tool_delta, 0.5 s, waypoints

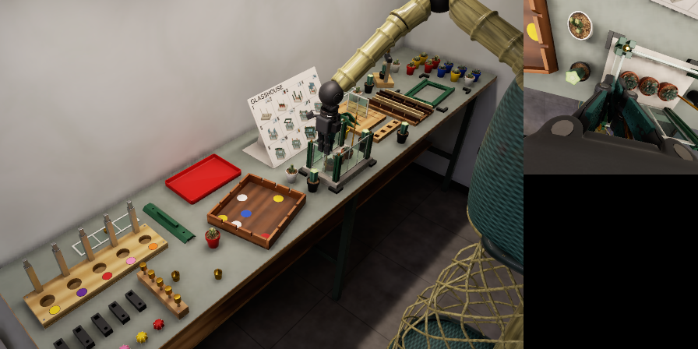R 237 983 1404, -1 100 0, 70 1 72, 2. Base. Camera 1134, 0 62 79, 100 0 0

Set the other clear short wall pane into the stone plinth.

R500500502500500500515 B500500500
